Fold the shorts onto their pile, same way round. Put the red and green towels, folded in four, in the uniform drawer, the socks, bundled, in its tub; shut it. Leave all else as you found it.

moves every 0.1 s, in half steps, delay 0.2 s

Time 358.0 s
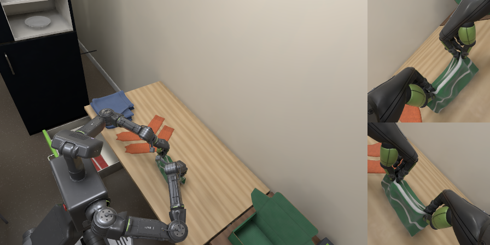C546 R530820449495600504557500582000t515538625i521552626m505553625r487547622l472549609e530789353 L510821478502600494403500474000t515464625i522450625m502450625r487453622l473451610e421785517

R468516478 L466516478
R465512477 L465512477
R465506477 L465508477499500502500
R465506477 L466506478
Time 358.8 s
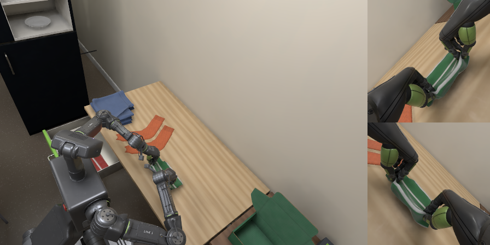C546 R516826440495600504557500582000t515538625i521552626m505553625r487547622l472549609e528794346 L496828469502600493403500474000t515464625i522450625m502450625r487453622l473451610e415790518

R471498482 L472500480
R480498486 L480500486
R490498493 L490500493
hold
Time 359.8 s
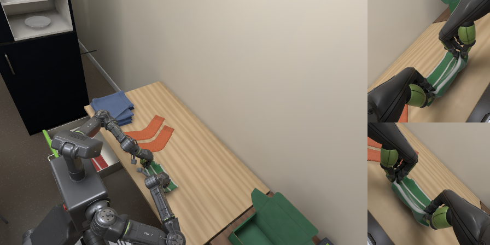C546 R508827434495600504557500582000t515538625i521552626m505553625r487547622l472549609e528794343 L488828463501600493403500474000t515464625i522450625m502450625r487453622l473451610e413790518

hold
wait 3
R502488501 L502486501
R506476505 L506474505
R515462511502502501500 L513462510501502498500
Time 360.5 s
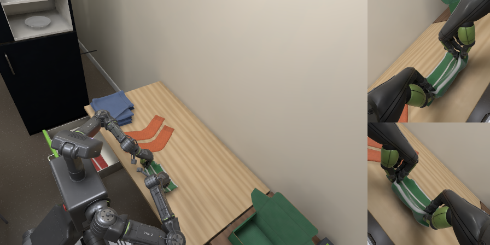C546 R508827435495600504557500582000t515538625i521552626m505553625r487547622l472549609e528794344 L488828463501600493403500474000t515464625i522450625m502450625r487453622l473451610e413790518

R517452515 L517454515
R518450517500502500500 L517450519500502500500
R518452517 L519450520500504500500
R516452518500506500500 L522452524500506500500
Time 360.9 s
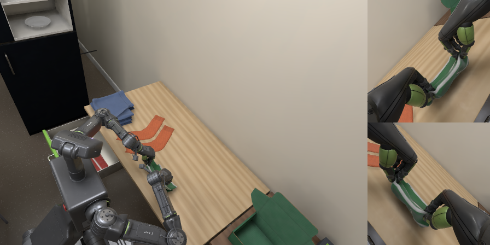C546 R511820437494600505558500581000t515538625i521552626m505553625r487547622l472549609e529790346 L491821465502600494403501475000t515464625i522450625m502450625r487453622l473451610e415786519

R514454518500510500500 L521454525501508498500
R512456521500512500500 L519456529501512498500
R506458525501514498500 L520458534500514500500
R502462528501514498500e503472541 L518462537500512500500e495478502
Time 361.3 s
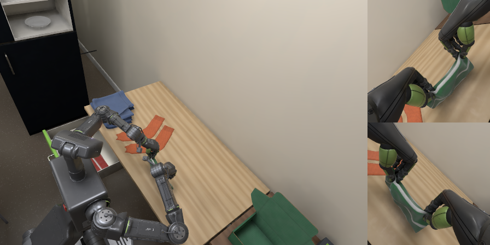C546 R515810441494600504561500579000t515538625i521552626m505553625r487547622l472549609e531785352 L496811471502600494402501479000t515464625i522450625m502450625r487453622l473451610e415781519

R502466529500514500500 L517464539501512498500e495480502
R501472531500514500500 L518470542501516498500e495488502
R501478536501516498500 L521478545500518500500
R499484539500520500500 L520484547500518500500
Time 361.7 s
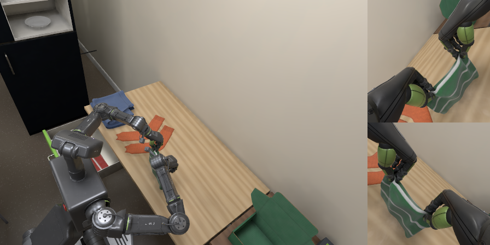C546 R516802447495600505569500572000t515538625i521552626m505553625r487547622l472549609e531779361 L500803479501600494401501489000t515464625i522450625m502450625r487453622l473451610e414777520

R497484540500522500500 L517484548501520498500
R494488541501520498500 L515488549500520500500
R490488544501518498500 L514490551500520500500
R489490546500520500500 L514492551503520499500
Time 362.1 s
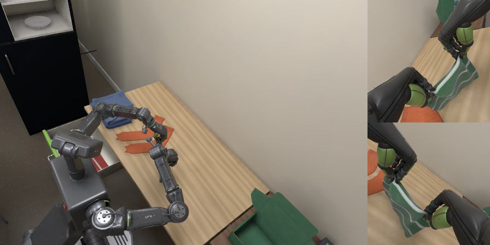C546 R516798456495600506579500561000t515538625i521552626m505554625r487547622l472549609e529776372 L505799490501600493400501504000t516464625i522450626m502450625r487453622l473451610e413776520

R489494543500518500500 L512494550503518499500
R490496535501514498500e482482542 L510494540500514500500e506500496
R493496525501510498500e487478527 L507496528500510500500e508494497
Re493486514 L503496512e505500498
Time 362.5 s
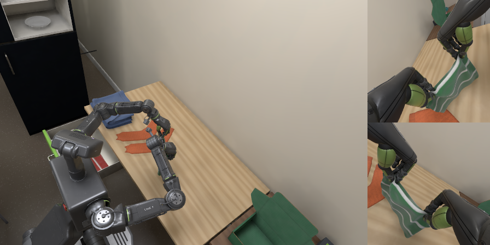C546 R514797467496600506587500550000t515538625i521552626m505554625r487547622l472549609e525773385 L508798501500600494402501518000t516464625i522450626m502451625r487453622l473451610e415776520

R498498499500502500500 Le505504498
hold
R499498497
L499500497
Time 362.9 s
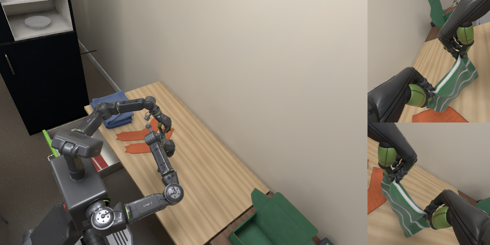C546 R513796470497600506589500545000t515538625i521552626m505554625r487547622l472549609e523770389 L509797506499600493403501523000t516464625i522450626m502451625r487453622l473451610e416776519

hold
R500498496
L500498496
hold
